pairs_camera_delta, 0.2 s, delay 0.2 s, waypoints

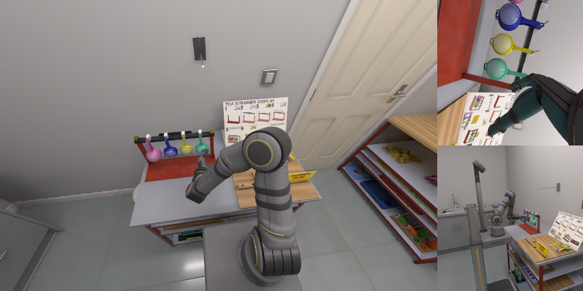R -31 68 704, 62 -15 77, -58 -75 32, 81, tips 13 -9 104, 18 87 105, 3 88 106. Base. Head -8 47. Camera 1554, 0 -68 -73

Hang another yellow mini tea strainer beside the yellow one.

position x=+140 y=-44 z=+55 rotation rx=-5.8 ry=+9.7 rz=+38.7 thumb thumb_x=+0 thumb_y=+0 thumb_z=+0 index index_x=+0 index_y=+1 index_z=+0 middle middle_x=+0 middle_y=+0 middle_z=+0 | base forward=+0 left=-1 turn_left=+0.0
